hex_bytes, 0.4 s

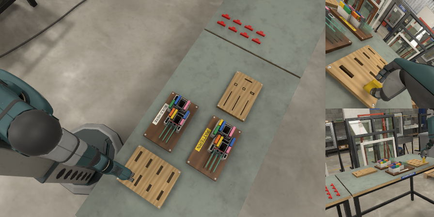R -149 1023 57, 1 100 1, 85 0 -53, 28, tips 15 25 124, 21 68 125, 4 68 126. Base. Camera 1960, 2 94 33, 100 -2 0

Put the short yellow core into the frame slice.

7FF801809800800800C8A7FE8508008007BF8008007B2800800800800
